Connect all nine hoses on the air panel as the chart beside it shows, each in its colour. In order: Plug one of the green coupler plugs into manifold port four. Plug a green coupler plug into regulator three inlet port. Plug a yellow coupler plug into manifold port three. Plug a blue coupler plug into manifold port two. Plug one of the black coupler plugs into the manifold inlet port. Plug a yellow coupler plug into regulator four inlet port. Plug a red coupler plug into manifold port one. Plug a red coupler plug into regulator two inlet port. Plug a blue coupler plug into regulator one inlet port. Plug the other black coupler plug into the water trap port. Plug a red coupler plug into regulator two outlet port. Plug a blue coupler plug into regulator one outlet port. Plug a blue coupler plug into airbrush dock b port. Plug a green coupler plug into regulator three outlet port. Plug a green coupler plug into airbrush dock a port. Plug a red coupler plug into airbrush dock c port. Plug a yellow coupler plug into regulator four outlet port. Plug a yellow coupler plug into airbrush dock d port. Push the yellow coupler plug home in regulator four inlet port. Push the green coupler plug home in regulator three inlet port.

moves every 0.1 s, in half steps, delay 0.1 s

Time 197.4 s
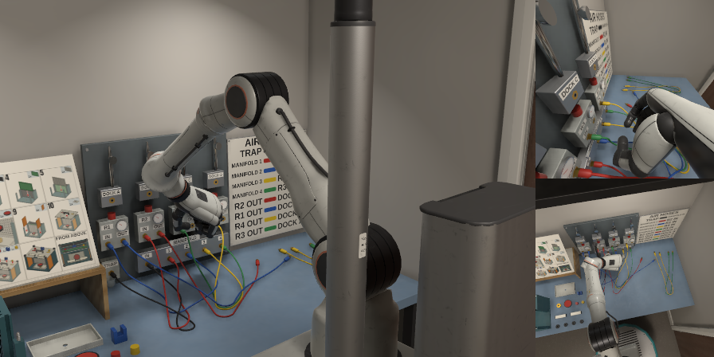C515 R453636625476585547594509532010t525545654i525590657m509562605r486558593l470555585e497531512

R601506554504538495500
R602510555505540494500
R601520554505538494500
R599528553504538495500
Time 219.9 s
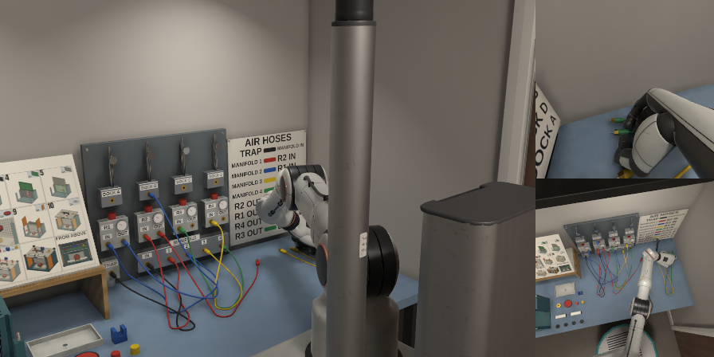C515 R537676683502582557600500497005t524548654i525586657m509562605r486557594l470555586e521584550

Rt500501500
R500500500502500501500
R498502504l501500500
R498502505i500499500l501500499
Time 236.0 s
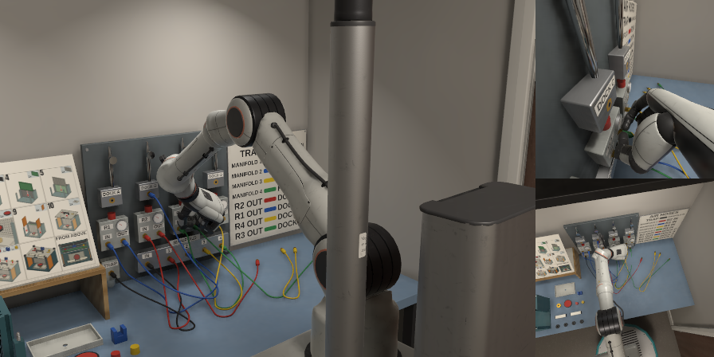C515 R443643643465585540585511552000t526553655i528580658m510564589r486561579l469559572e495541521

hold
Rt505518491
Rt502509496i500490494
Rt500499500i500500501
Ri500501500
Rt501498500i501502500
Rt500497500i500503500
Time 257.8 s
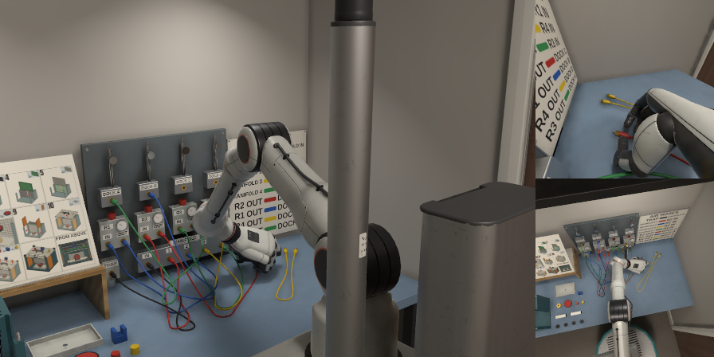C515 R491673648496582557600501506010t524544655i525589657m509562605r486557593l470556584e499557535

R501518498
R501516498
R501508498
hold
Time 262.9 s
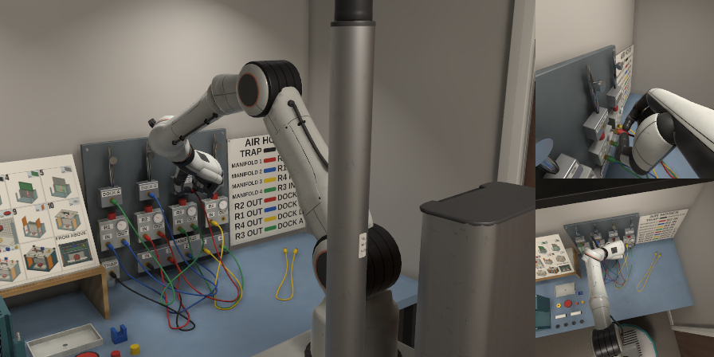C515 R444611632470585543582499558000t525552654i526579656m509564589r485561579l469560572e502524506

R502498501
R498498505
R494498513500502500500
R493500515500504500500
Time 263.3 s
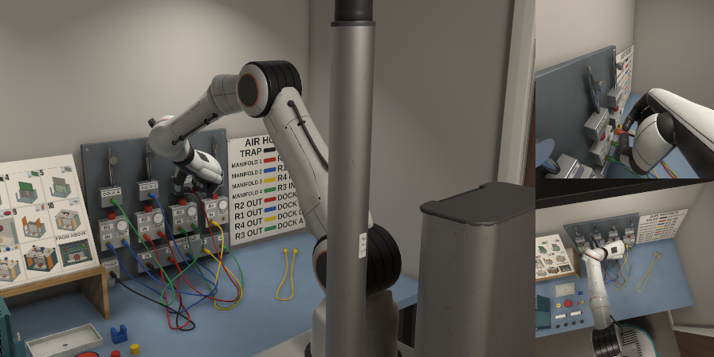C515 R444611632470585544582500558000t525552655i526579657m509564589r485561579l469560572e502524507

R495500511502504501500
R495498506502504501500
R495496506
R498498505
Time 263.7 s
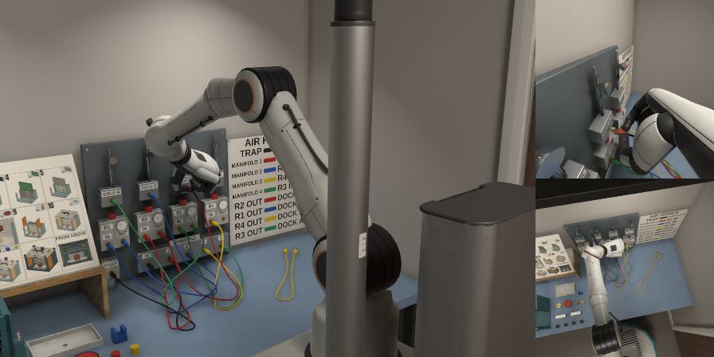C515 R442612635471585545583499555000t525552655i526579657m509564589r485561579l469560572e499528509

R498498505
R498498504
R498498504
Rt501507497i501493497
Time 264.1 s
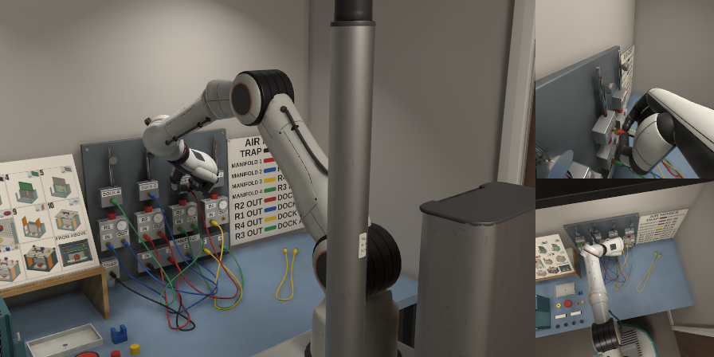C515 R441612637471585545583499555000t525552654i526579657m509564589r485561579l469560572e498529510

Rt502508497i502492496
Rt502509496i502491495
Rt502510496i502490495
Rt502513494i502487493m500500501l500500501
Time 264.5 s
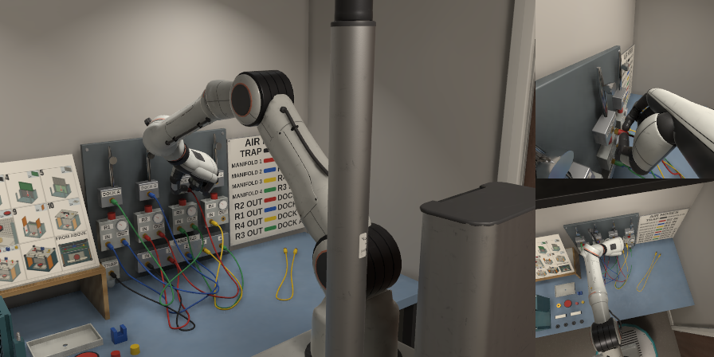C515 R441612637471585545583499555000t525552655i526579657m509564589r485561579l469560572e498529510

Rt503518491i503482490
R498494499t503519490i503482489
R497494501i503481488l501500500
Rt503519490
Ri501480488m500500499
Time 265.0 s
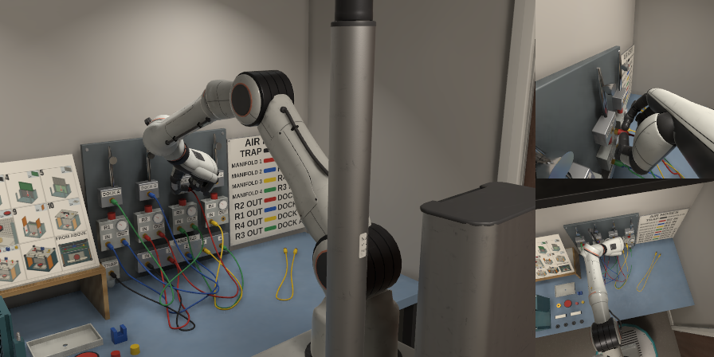C515 R442611637471585545584499555000t525553655i529579657m509564590r485561580l468560572e498529511

R495494502501500503500
R493494506
R492496507
R492496507500500500500
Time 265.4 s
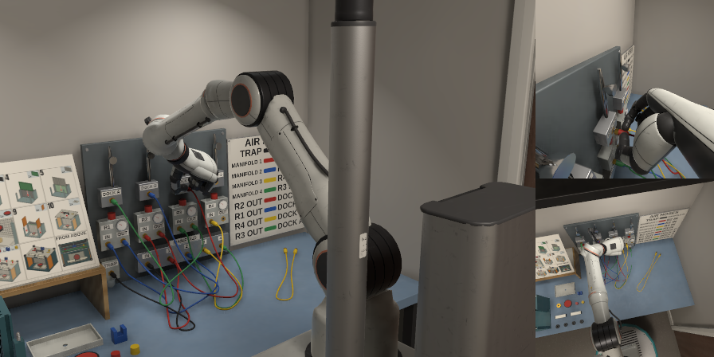C515 R441611638471584545584500555000t524553655i527579658m509564589r485561580l468560572e498529511

R491496509
R490498508
R489498510
Rt507519490i503480487
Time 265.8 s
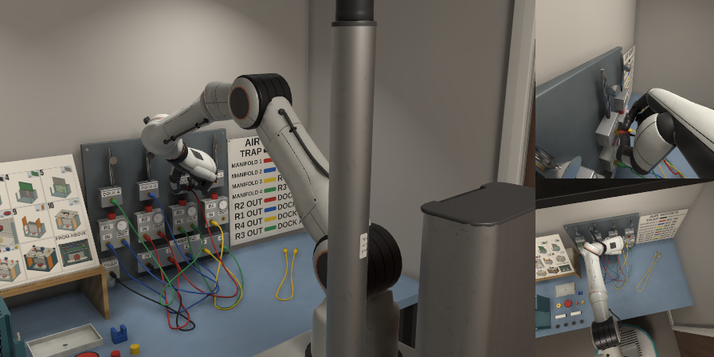C515 R440611639471585545584499554000t522553654i527579658m509564589r485561580l468560572e497531512

hold
hold
hold
R500494500
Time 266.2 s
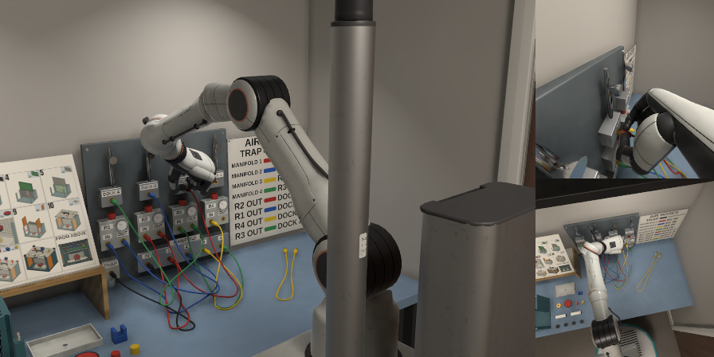C515 R440612639471585545584500555000t523553654i526579658m509564589r485561580l468560572e497531512

R501494498
R502496496
R502496495
hold
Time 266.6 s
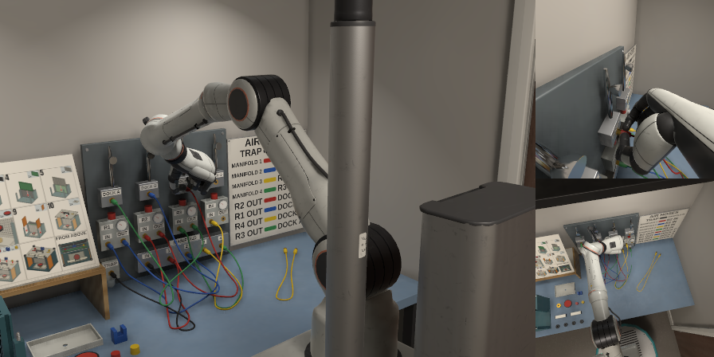C515 R440612639471585545584500555000t523553654i526579658m509564589r485561580l468560572e497531512

hold
Rt504514493i503485491
Rt502505498i501495497
Rt500499500i500501500l500500501
R503496497l500500501
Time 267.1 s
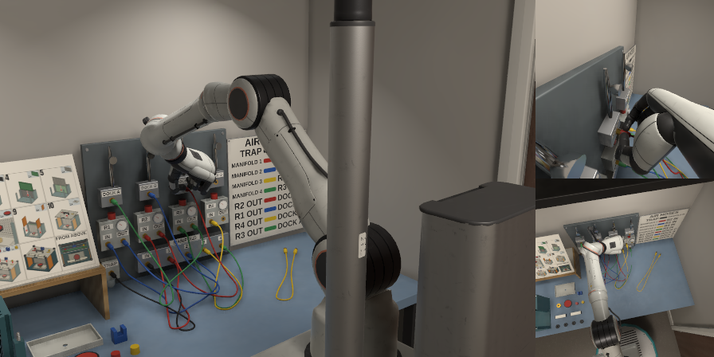C515 R440611639471584545584500555000t524552655i526579658m509564589r485561580l468560572e497531512

Rt500498500i500502500l501500500
Rt500497500i500503500l501500500
Rt500494500i499507500m500499503r500499502l501499501
Rt500489500i499511499m500499508r500500505l500499502
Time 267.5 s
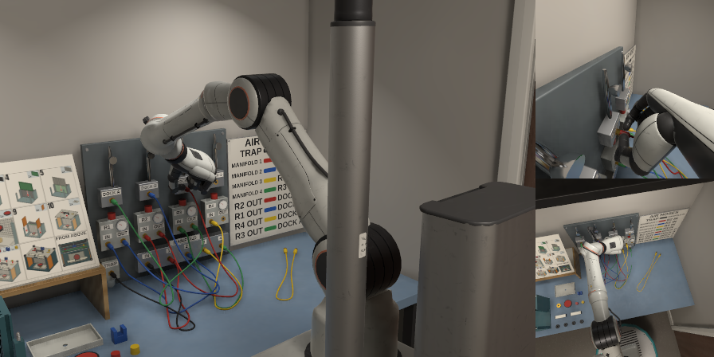C515 R440611639471584545584500555004t524549655i526584658m509564589r485561580l468559573e497530512

Rt500490501i499511499m500499508r500497508l501498504
Rt500494500m500500509r500499505l501497508
Ri499502500m500500508r501496506l501499504
Rm500499507r501498505l501500502
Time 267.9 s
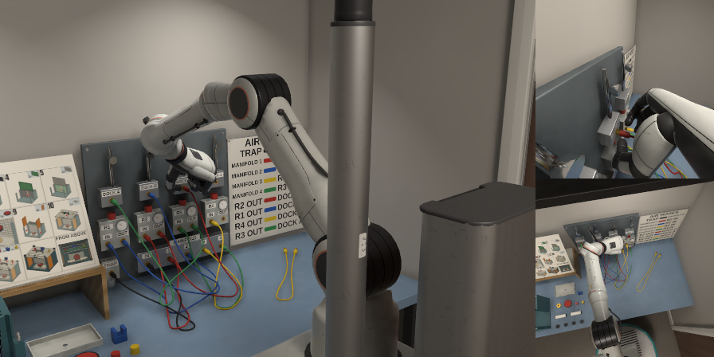C515 R440611639471584545584500555018t524539655i524594657m509563601r486558588l469556580e497530512

Rl501500502
Rr500500503
R503496497r499501502l500500502
R509492489l500500502
R518488480l500500502
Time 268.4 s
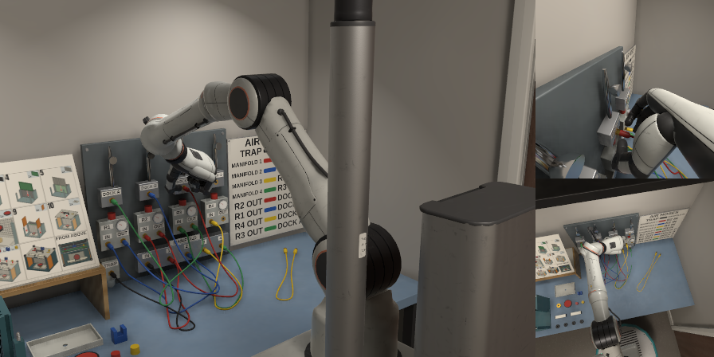C515 R440611638471584545584500555017t524539655i524594657m509562605r486557593l469556582e498529511

R530482476
R547480479l501499501
R564486498l501499501
R576498521
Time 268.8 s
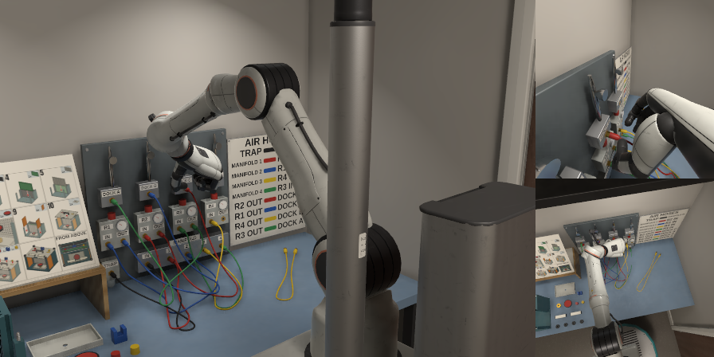C515 R448608634471584545584499555017t524539655i524594657m509562605r485557594l470556584e504523506

R583522540
R589544551
R585558554
R584564553
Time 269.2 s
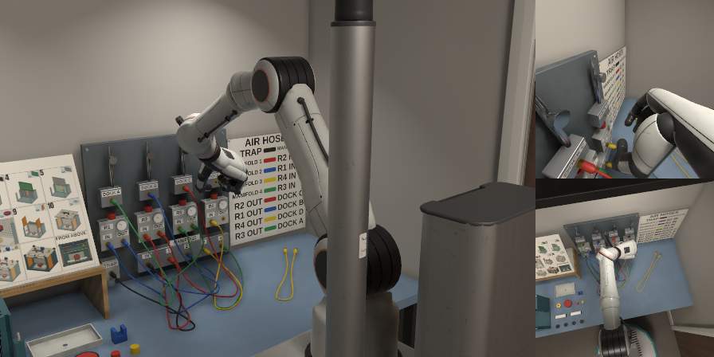C515 R464613642471585545584500555017t524539655i524594657m509562605r485557594l470555584e509523509

R581568554
R577566552
R577570552504494502500
R577572552505486502500
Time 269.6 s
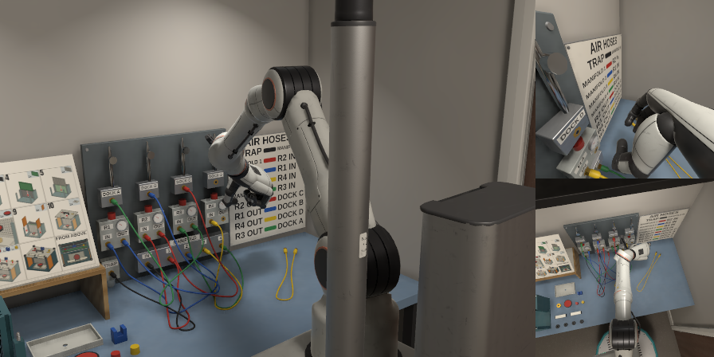C515 R482628653470585544583500555017t524539655i524594657m509562605r485557594l470555584e513528519

R577574552507482503500
R575574552507480503500
R573576548505488502500
R565574545
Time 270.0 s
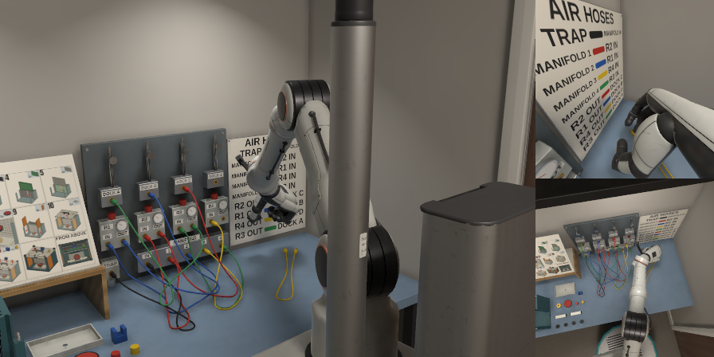C515 R500647666462583542574500567017t524539655i524594657m509562605r485557594l470555584e523538532

R554572540502500501500
R541566530
R525558518
R510548507
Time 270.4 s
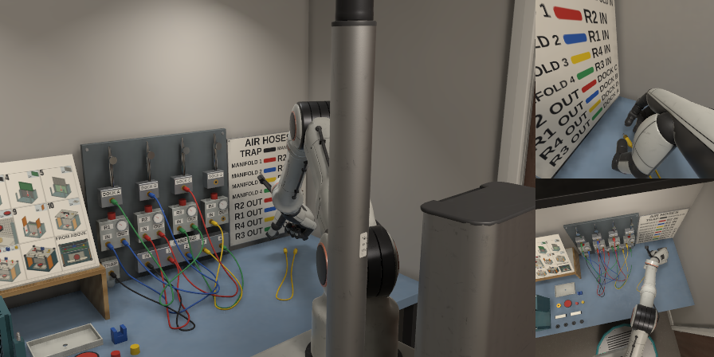C515 R512663673461582541573501568017t524539655i524594657m509562605r485557594l470555584e527550540

R503538503
R500526500
R498512499
hold
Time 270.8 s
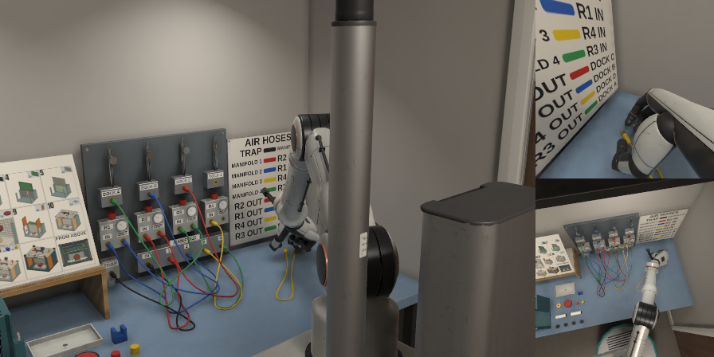C515 R512671674461582542574500568017t524539655i524594657m509562605r485557594l470555584e527554543

hold
hold
hold
R504504500
R506510501
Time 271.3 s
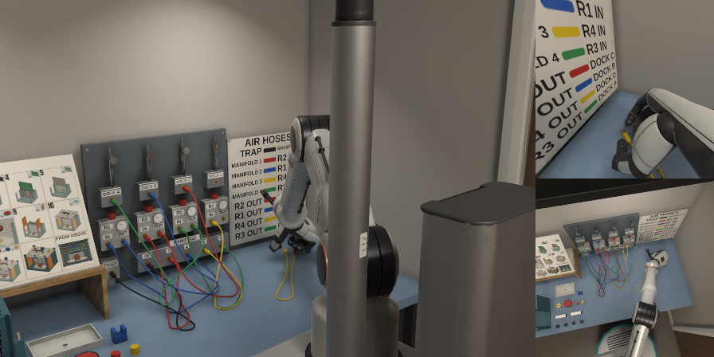C515 R513671675462582542574500567017t524539655i524594657m509562605r485557594l470555584e527555543

R504514500
R503516499
R501518498
R501516498
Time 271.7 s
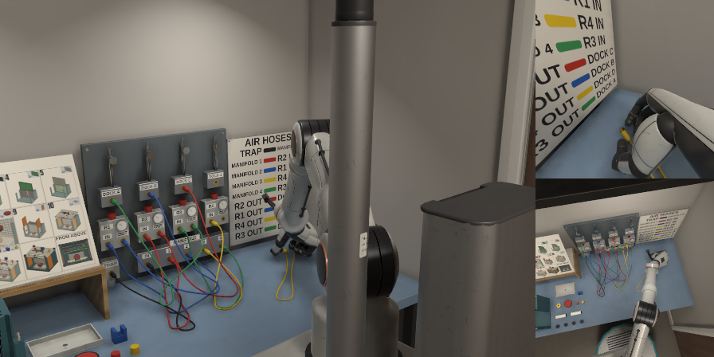C515 R513675675462582542574500567017t524539655i524594657m509562605r485557594l470555584e527558544

R499508497
hold
Rm500501501
hold
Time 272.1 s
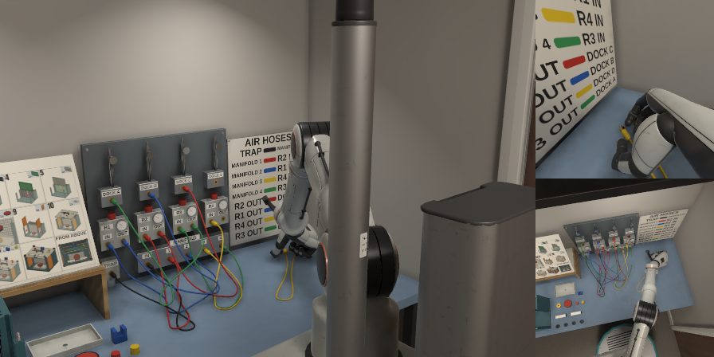C515 R513676675462582543574499567017t524539655i524594657m509561605r485557594l470555584e527558544

Rm499501502
Rm499500502
hold
Rt500503500i501497500m500500501
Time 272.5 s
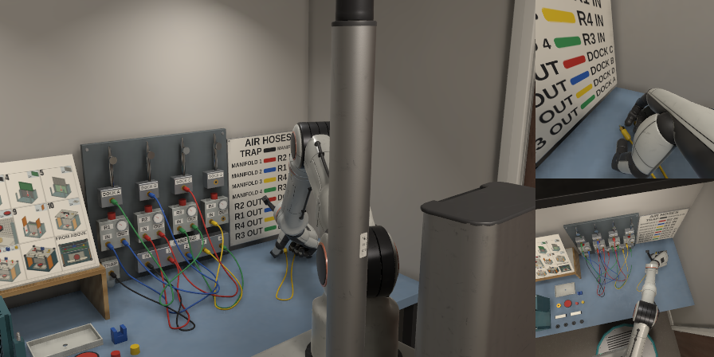C515 R513676675462582543574499567017t524539655i524594657m508562605r485557594l470555584e527558544

Rt500505500i501495500
hold
Ri500495500
Rt500502500i500495500
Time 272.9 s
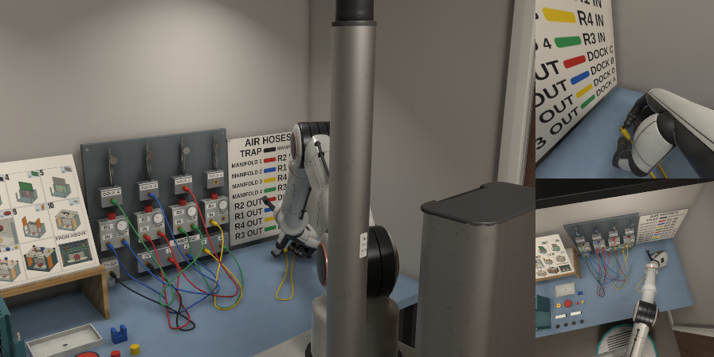C515 R513676675462582543574499567010t525544655i525589657m508562605r485557594l470555584e527558544

Ri500495500
R499502497t500503500i501494500
Rt500503500i501494500
Rt500504500i501494499
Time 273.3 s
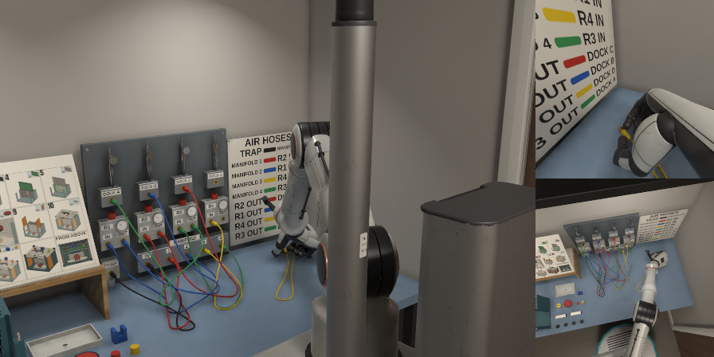C515 R513676675462582543574499567004t525547655i526583657m509562605r485557594l470555584e527558544

Rt499500500i500494499
Rt500503498i500496497m500500499r500500499l500500499
R501504498t500507496i501493496m500500496r500500496l501501496
Rt501511495i502491495m500500495
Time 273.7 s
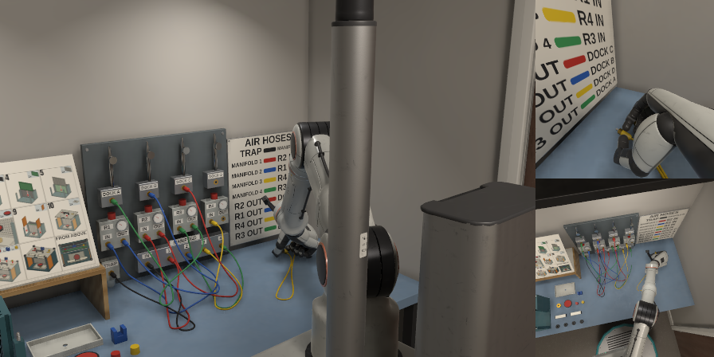C515 R513676675462582543574499567000t525549653i526578655m509562603r486557592l470556583e527558545

R500502496m500500495r500500496l501501496
Rt501510497i501491496m500500496r500500496l501501497
Rt501510497i501490496m500500496r500501496l501501497
Rt501510497m500500496r500501496l500501497
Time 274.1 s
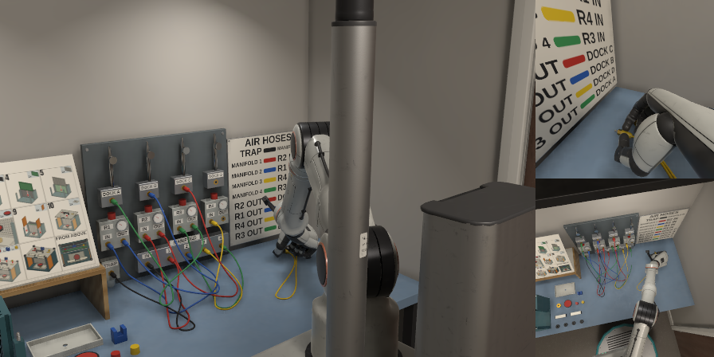C515 R513676675462582543574499567000t525551653i526578656m509562597r486558587l470557578e527558544

Rm500500496r500501496l500501497
R501498498i502490494m500500496r500501496l500501497
Rm500500496r500501496l500501497
hold
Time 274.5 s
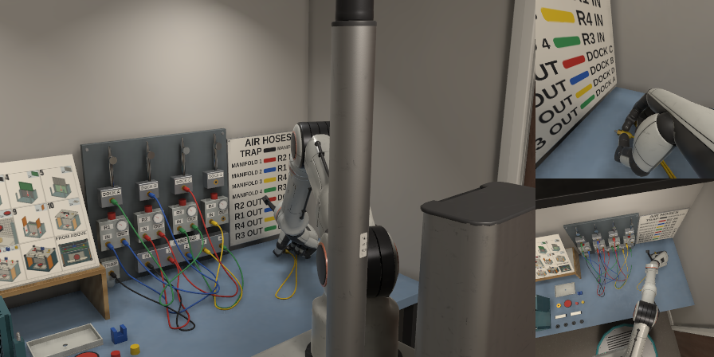C515 R513676675462582543574500567000t524551654i526577657m509562592r486559582l469559574e527558544

Rt502511496m500501497r500502498l500501498
R501498498
hold
Rm500501500r499501499
hold
